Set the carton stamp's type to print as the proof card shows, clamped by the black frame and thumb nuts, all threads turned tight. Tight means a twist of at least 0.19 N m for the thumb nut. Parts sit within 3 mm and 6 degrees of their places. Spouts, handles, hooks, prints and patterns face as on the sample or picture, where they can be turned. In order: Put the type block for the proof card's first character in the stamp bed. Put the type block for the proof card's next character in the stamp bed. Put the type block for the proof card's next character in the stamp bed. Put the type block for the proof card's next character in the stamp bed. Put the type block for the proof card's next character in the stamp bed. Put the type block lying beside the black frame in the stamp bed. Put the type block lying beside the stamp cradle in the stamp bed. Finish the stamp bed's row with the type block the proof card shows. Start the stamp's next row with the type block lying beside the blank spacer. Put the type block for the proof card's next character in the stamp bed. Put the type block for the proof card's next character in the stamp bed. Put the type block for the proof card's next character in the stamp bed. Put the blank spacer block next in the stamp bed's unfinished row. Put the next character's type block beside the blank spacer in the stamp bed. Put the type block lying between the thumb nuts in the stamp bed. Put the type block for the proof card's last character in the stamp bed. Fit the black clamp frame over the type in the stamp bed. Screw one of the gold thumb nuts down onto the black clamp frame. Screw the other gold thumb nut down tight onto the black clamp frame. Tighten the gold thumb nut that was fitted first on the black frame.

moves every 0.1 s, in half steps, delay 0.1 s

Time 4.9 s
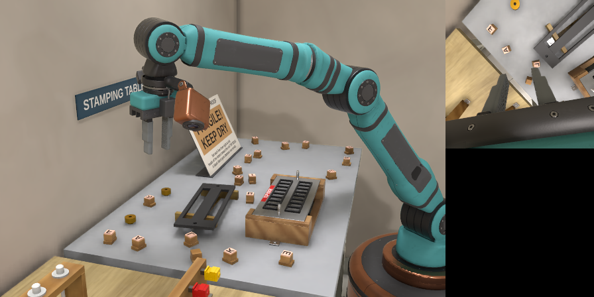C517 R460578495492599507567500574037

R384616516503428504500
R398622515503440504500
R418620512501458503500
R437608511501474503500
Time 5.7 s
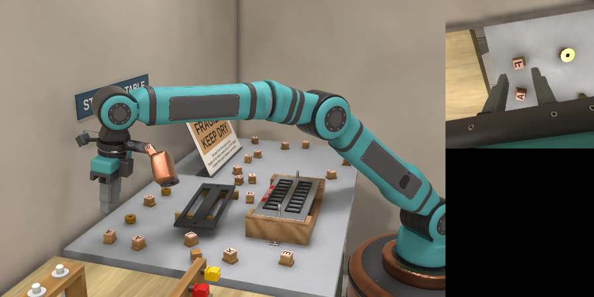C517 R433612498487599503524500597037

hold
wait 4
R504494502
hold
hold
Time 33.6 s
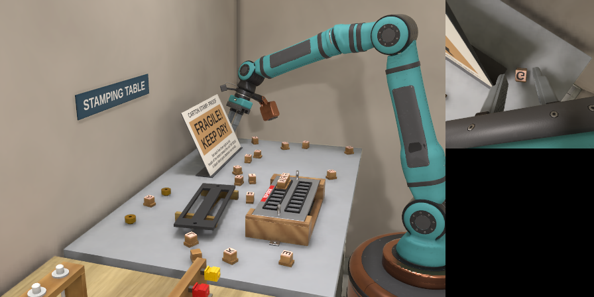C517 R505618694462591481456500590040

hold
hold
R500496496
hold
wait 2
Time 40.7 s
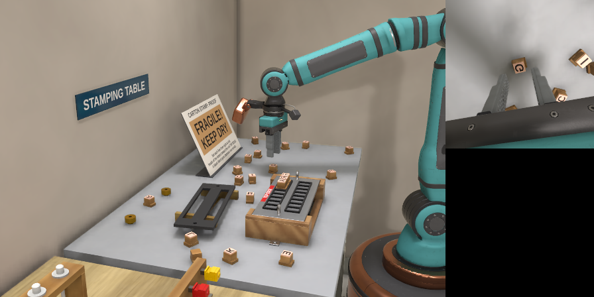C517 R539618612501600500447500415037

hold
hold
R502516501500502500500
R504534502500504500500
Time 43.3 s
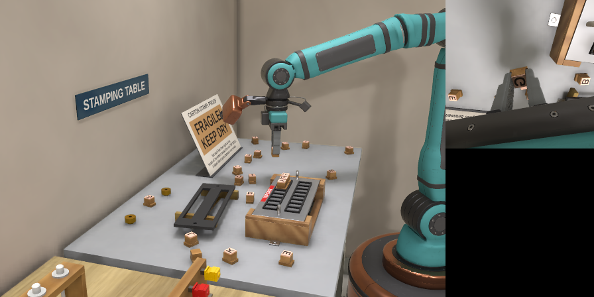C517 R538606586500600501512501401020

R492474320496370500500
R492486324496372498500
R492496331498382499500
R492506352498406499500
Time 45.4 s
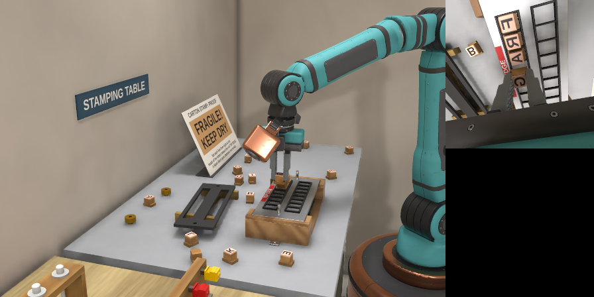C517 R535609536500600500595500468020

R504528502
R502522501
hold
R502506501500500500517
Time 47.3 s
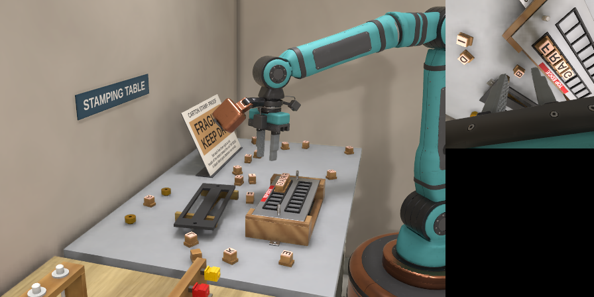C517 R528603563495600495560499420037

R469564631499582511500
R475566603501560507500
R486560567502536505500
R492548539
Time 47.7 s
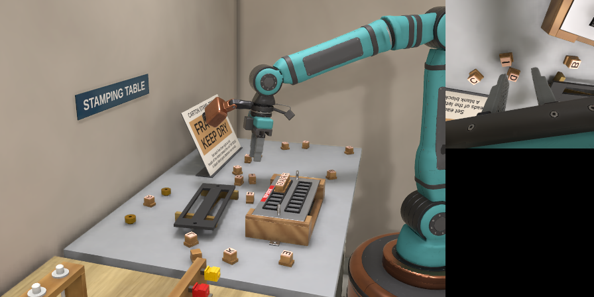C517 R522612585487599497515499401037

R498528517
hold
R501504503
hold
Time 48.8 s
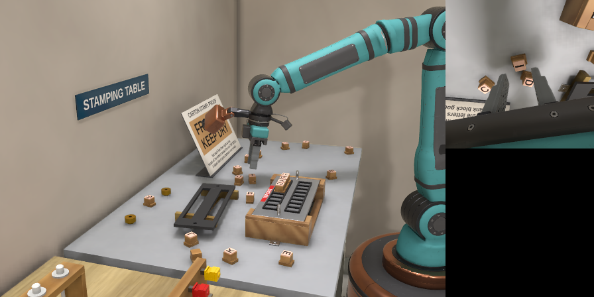C517 R520619590486599499508500400037

hold
R503514499
R503532499500502500500
R503548499
R503550499
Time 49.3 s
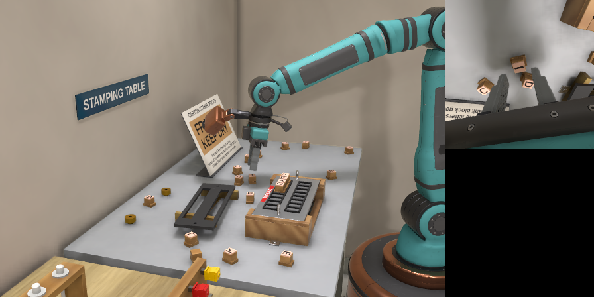C517 R521621590486599499507500400037

R503540499
R502526501
hold
hold
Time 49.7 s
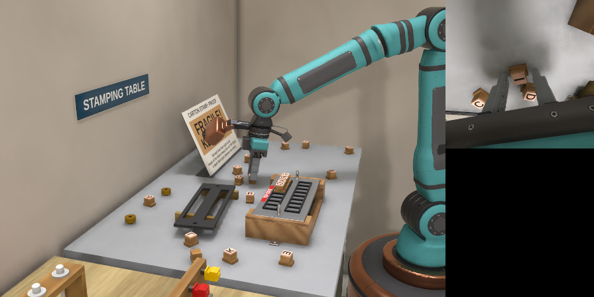C517 R521628590486599499507500400037

hold
R503498499500500500477
hold
hold
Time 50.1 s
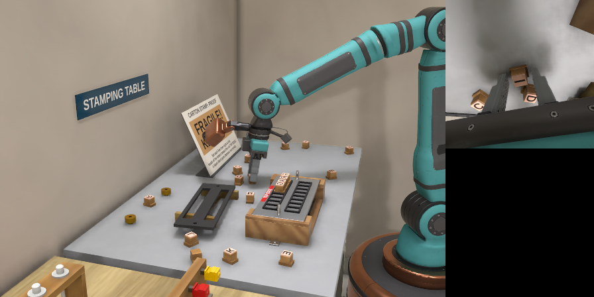C517 R521629590486599499507500400029

hold
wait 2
R502476496
R505450487500496500500
R510416457500478500500
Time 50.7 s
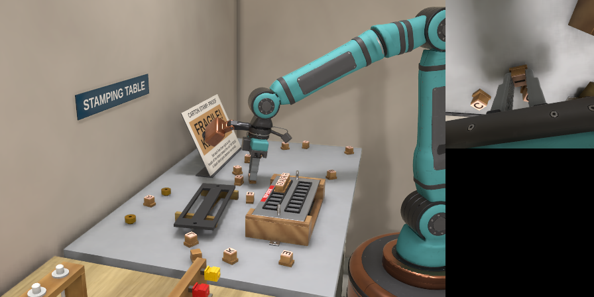C517 R521627590486599499507500400020

R515394424500454500500
R523390387500428500500
R528396362500412500500
R534418343500402500500
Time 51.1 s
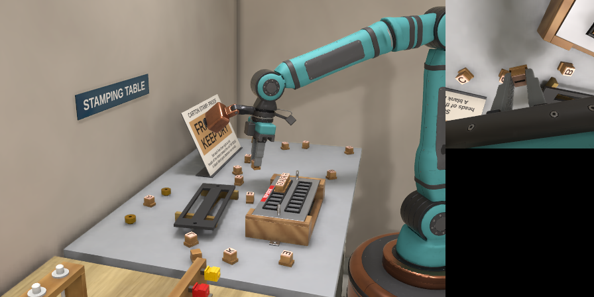C517 R523611577487599496533500406020

R535440332498398499500
R537464329498398499500
R536484335496404498500
R534502352496422498500
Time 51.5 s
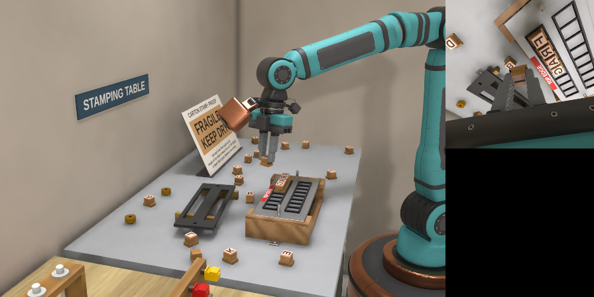C517 R528602550491599490579501438020

R527514376496442498500
R519524415498466499500
R512528449
R507520479
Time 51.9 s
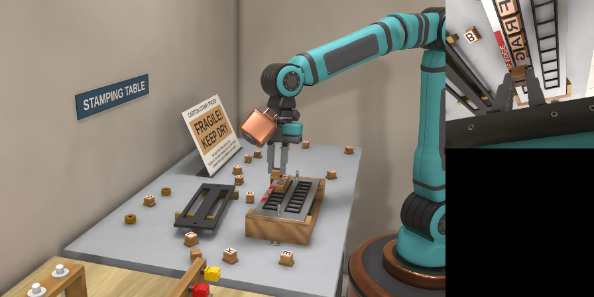C517 R532604531495599488594500466020

hold
hold
R502500501
hold
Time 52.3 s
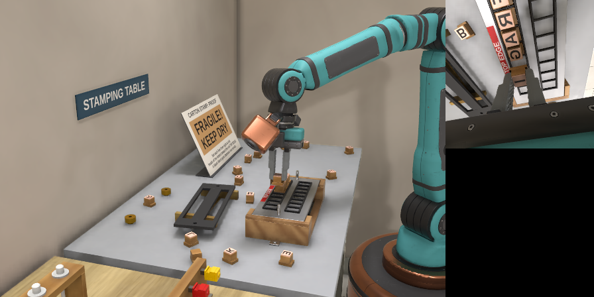C517 R533607529496599487594500467020

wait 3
R501498503
hold
hold
R501510503499498502500
R501524503
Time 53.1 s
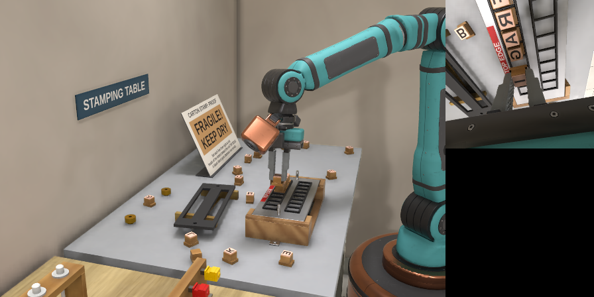C517 R533607529496599487594500467020

R501534503
R501534503
R501528503
R504522502
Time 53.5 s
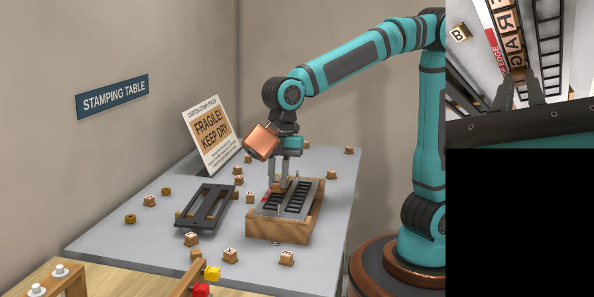C517 R533612529495599487595500468020

R504514502
R502506501500500500517
hold
hold
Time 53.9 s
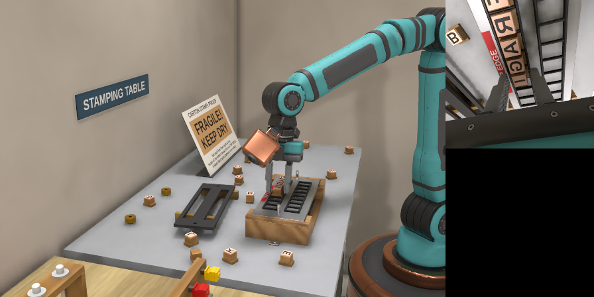C517 R533615529495599487595500468037

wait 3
R502478501
R496456498500498500500
R478430486500490500500
R456420471503476499491
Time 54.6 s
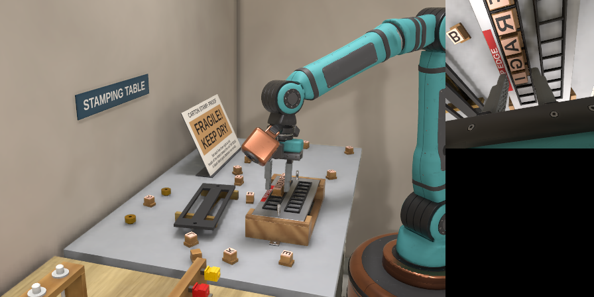C517 R533613529495599487595500468037

R423434449505456498500
R395458429508438498500
R375486415510424499500
R367502409511418501500
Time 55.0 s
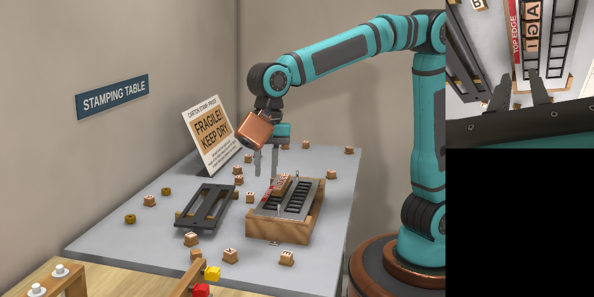C517 R522602522498599489599500488028

R367518409510416503500
R368530412510416503500
R374544415509420505500
R381554421509426505500
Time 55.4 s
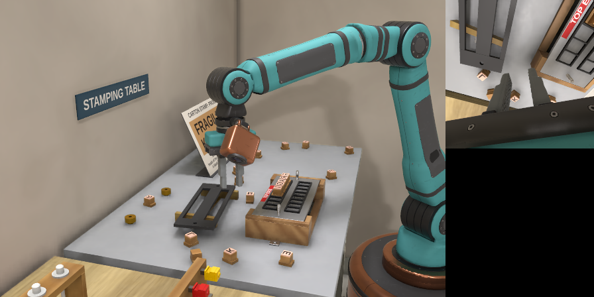C517 R500604507502600495594500534028

R403560435507442504500
R425560450504460505500
R451552469501478503500
R473538483
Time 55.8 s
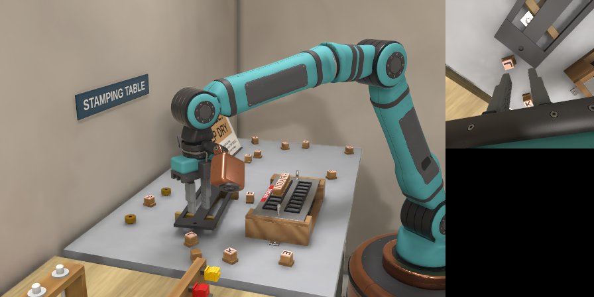C517 R483614496501600500576499565028

R489522494
hold
hold
R502498501
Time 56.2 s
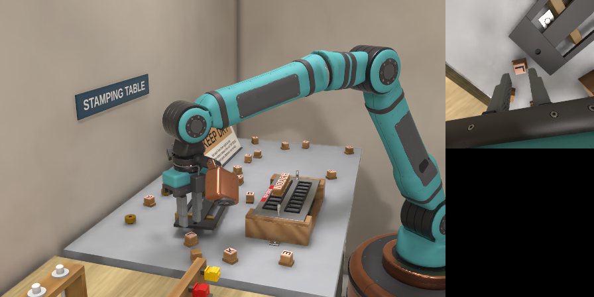C517 R479619493500600500573500568028

hold
hold
R504514502
R504532502
R504546502
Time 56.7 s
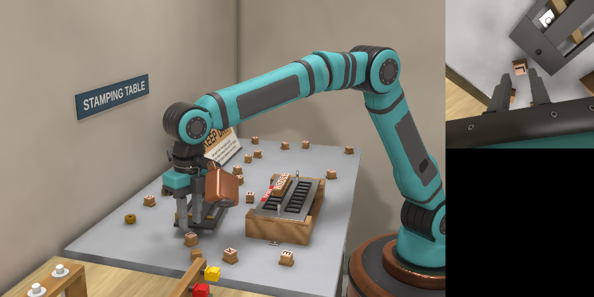C517 R479620493500600500573500568028

R502550501
R502538501
R502524501
R502508501
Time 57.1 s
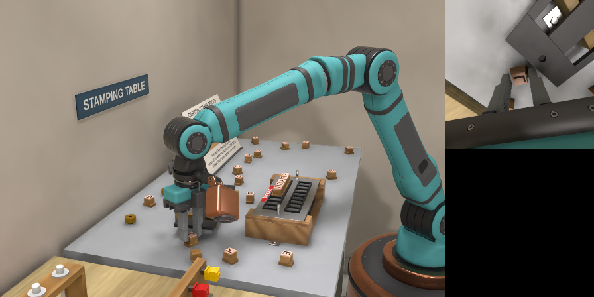C517 R479628493500600500573500568028

hold
hold
R502496501500500500486
hold
hold
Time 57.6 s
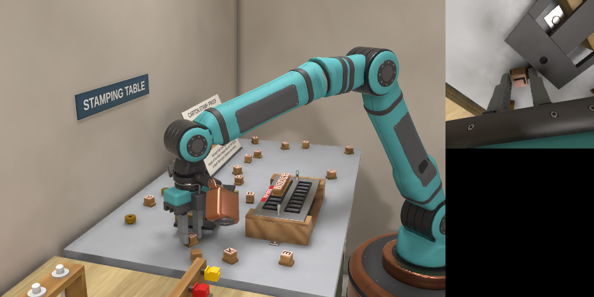C517 R479629493500600500573500568020

hold
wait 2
R504478502
R505452503500504500500
R511412508500516500500
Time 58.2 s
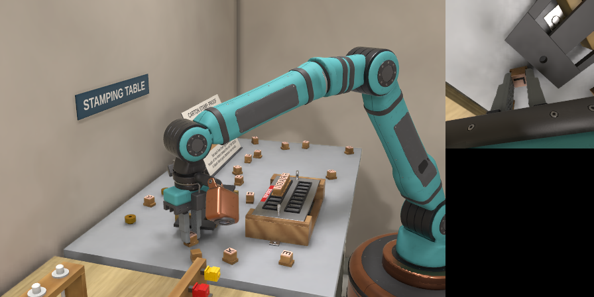C517 R479628493500600500573500568020

R522382514500530500500
R547376530500548500500
R573390545500560500500
R605422562500572500500
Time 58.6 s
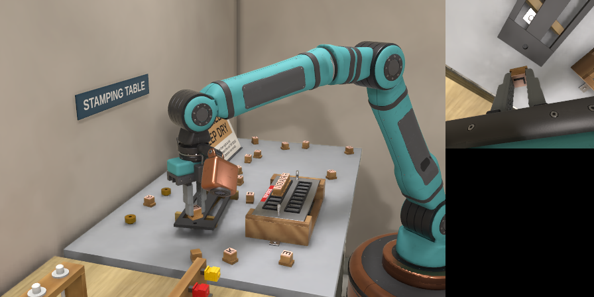C517 R484611496500600500584500553020

R628450575500576500500
R641472584500580500500
R644484586500580500500
R643492585500580500500
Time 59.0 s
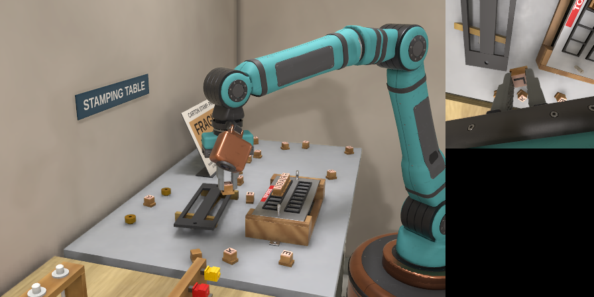C517 R504603508500600500599500513020

R634498580500574500500
R617506569500558500500
R596516557500540500500
R566524538501522498500
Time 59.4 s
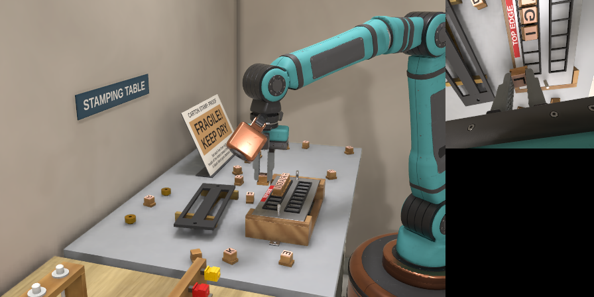C517 R525603520499600500596501474020

R538524523
R517516511
hold
hold
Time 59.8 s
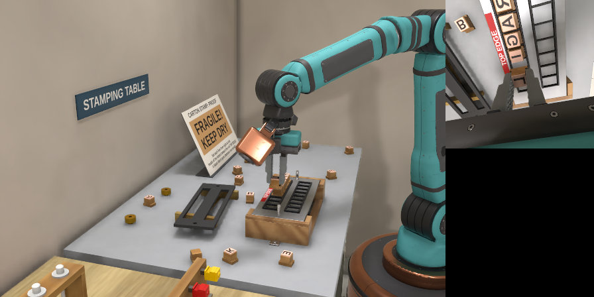C517 R531607524500600500594500467020

hold
R502498501
hold
R502506501
R502518501
R499528502
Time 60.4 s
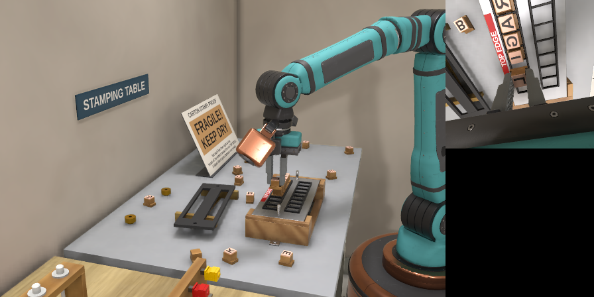C517 R531608524500600500595500467020

R499534502
R501532503
R502526501
R502518501
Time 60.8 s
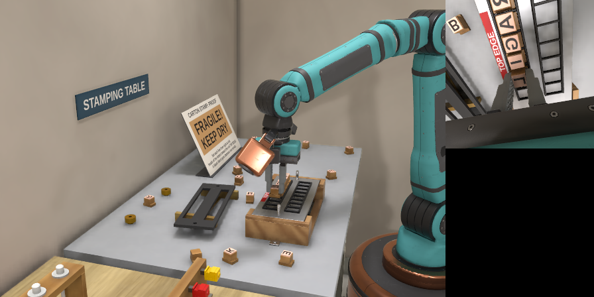C517 R531613524500600500595500467020

R502510501
R502504501500500500517
hold
hold
